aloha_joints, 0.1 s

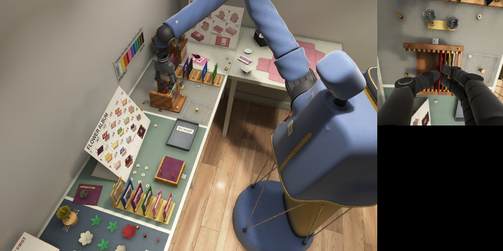R joints -37 135 24 105 -61 30 -25, 709 -485 133, -5 1 -100, -94 33 5, 0, tips 0 -12 176, 15 10 178, -15 10 178. Torso joints 546. Base. Camera 626 655 1204, -2 -62 -78, -100 3 1
[-0.637, 2.354, 0.416, 1.833, -1.072, 0.524, -0.443, 0.00, 0.000, -0.012, 0.176, 0.015, 0.010, 0.178, -0.015, 0.010, 0.178, 0.546, 0.000, 0.000, 0.000]

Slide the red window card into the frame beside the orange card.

[-0.637, 2.354, 0.417, 1.833, -1.072, 0.523, -0.442, 0.02, 0.000, -0.013, 0.176, 0.015, 0.013, 0.178, -0.015, 0.012, 0.178, 0.547, 0.000, 0.000, 0.000]
